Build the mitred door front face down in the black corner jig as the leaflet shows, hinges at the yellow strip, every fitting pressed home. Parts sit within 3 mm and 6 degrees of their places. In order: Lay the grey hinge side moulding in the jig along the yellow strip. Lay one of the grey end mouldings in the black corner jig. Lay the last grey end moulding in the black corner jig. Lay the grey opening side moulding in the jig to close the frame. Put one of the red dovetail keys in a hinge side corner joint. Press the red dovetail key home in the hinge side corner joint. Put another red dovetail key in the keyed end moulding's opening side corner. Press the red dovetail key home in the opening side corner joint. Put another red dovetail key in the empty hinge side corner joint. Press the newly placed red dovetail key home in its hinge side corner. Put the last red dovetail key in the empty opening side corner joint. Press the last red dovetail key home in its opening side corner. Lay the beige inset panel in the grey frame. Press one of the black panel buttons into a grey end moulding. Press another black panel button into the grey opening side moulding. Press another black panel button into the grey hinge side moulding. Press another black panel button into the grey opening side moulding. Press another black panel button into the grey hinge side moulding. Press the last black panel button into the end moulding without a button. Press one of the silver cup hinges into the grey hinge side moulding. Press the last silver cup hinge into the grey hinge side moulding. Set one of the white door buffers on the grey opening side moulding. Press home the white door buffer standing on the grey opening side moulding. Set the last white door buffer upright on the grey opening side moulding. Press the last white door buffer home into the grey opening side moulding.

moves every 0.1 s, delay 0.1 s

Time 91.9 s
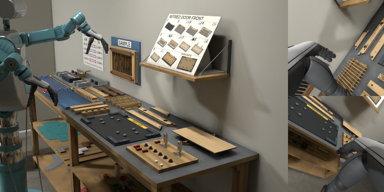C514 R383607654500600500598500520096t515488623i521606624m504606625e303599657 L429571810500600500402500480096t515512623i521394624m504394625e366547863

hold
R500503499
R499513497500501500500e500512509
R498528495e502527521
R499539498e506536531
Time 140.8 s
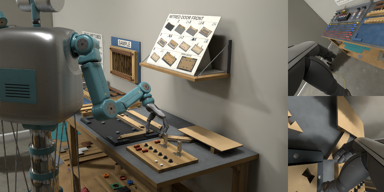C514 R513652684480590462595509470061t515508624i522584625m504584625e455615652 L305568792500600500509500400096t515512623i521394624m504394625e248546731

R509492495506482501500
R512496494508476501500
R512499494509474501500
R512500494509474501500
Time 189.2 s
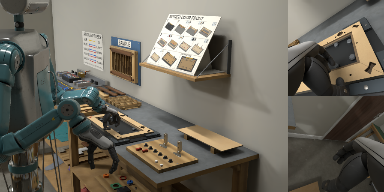C514 R463629535500600500595500468055t515512624i521582625m504582626e375612533 L461651686509599495436502423020t517478607i517428608m507457574e381614716

L535500445501510503500
L535499446501511503500
L535499446502511502500
L535500445502510502500
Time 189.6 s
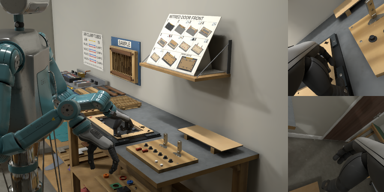C514 R463629535500600500595500468055t515512624i521582625m504582626e375612533 L476651663504600497425501433020t517478607i517428608m507457574e399615699

L533500448501510502500
L529500454501509502500e534479469
L522503465501507502500e532478481
L515509478500504501500e523483490
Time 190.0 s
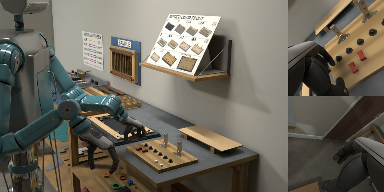C514 R463629535500600500595500468055t515512624i521582625m504582626e375612533 L489651642501600500417501444020t517478607i517428608m506457574e414608682

L508510488499502500500e512491495
L503506495499501500500
hold
hold
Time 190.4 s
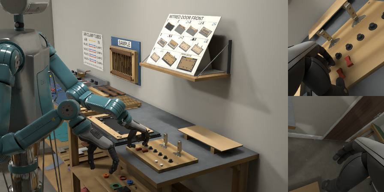C514 R463629535500600500595500468055t515512624i521582625m504582626e375612533 L492654638500600500415500447020t517478607i517428608m507457574e421603678

hold
L500506501t500497500i500503500e502499504
L500512502t501495499i501505500e504497506
L500509503
Li500505500
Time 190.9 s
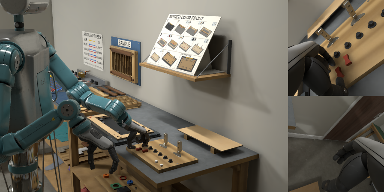C514 R463629535500600500595500468055t515512624i521582625m504582626e375612533 L492657638500600500415500447017t517476607i517430608m507457574e421603679

L500501500t500498500i500505500
Li501505500
Lt500498500i501505500
Lt500502500i500501500
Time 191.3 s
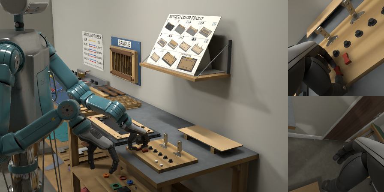C514 R463629535500600500595500468055t515512624i521582625m504582626e375612533 L492658638500600500415500447011t517472606i518436608m507457574e422603680

Lt500499499i500502499
L500496500t500497499i500503498m500500497
L500488500t500494498i501504497e507495507
L502481507500498499500t500496499i501504498m500500497e509493513
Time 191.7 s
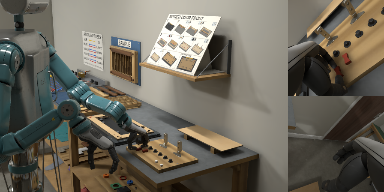C514 R463629535500600500595500468055t515512624i521582625m504582626e375612533 L492657638500600500415500447010t517473606i518437608m507457573e422603680

L504477519499494499500t500494498i501507498m500500497e507495517
L507479534498487499500t500495498m500500497e503498521
L510486549498481498500m500500497e501500524
L513493559497478498500i501507497m500500497e499500526
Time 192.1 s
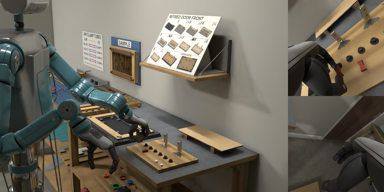C514 R463629535500600500595500468055t515512624i521582625m504582626e375612533 L494648646502600498421500439009t518471607i518437608m507457569e424601687

L513497563497477498500e499499525
L513500563498476497500m500500497e499498522
L513503563499476497500e500497519
L512507558499478497500e500497515
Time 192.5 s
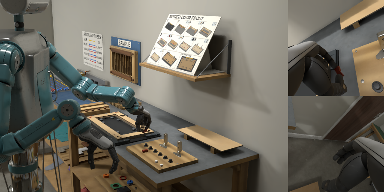C514 R463629535500600500595500468055t515512624i521582625m504582626e375612533 L499647671506600495445500417009t518471607i518437609m507457566e424600697

L510510551499481497500m500499498e501497511
L508513539499485497500e501497506
L505516525500490498500
L503514512500495499500
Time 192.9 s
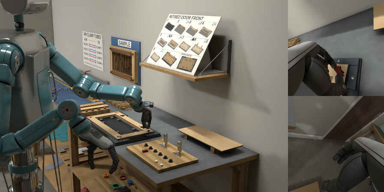C514 R463629535500600500595500468055t515512624i521582625m504582626e375612533 L504651693511599496470499405010t518471607i518437609m507456563e424599702

L501507504
hold
hold
hold
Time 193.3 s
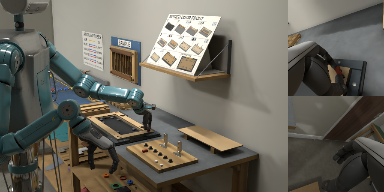C514 R463629535500600500595500468055t515512624i521582625m504582626e375612533 L504654696512599496475499403010t518471607i518437609m507456563e425599702

L499501500500500501500
L499501500498501503500
L499501500498501504500
L500502501
L500504500
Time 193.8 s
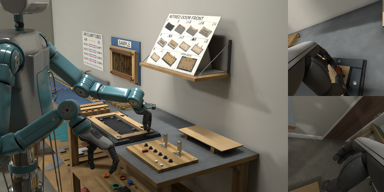C514 R463629535500600500595500468055t515512624i521582625m504582626e375612533 L504655696509599494474497404010t518471607i518437609m507456563e425598702

L500505500
L500504500
L500503500
L500502500
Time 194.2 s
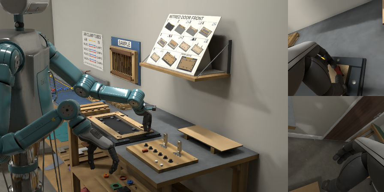C514 R463629535500600500595500468055t515512624i521582625m504582626e375612533 L504656696508599494474497404010t518471607i518437609m507456563e425598701

hold
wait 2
Lt500497498i501504498
L500499500t499500500i500501500
L500498500t500501500i500499500
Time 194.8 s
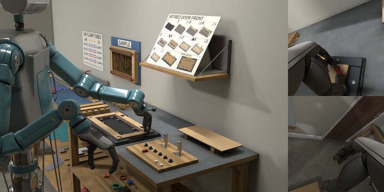C514 R463629535500600500595500468055t515512624i521582625m504582626e375612533 L504657696508599494474497404010t518471607i518437609m507456563e425598701

L500498500t500502500i500498500
L500496500t500503500i500497500
L500495499t499507500i499492499m500501505
L500495496t499505500m500500506
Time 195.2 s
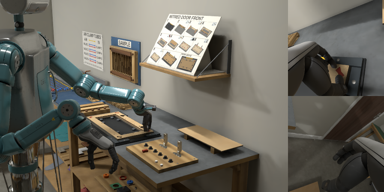C514 R463629535500600500595500468055t515512624i521582625m504582626e375612533 L504656696508599494474497404012t518473607i518435609m507456563e425598701

L499497492t499503499m500499507
L498499486m500500506
L497503483m500500505
L498508488
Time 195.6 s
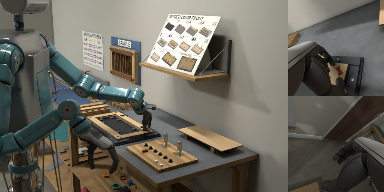C514 R463629535500600500595500468055t515512624i521582625m504582626e375612533 L504654693508599494474497404021t517478606i517428608m507456570e425599700

L499512495m500500502
L499509500
L499504500
hold
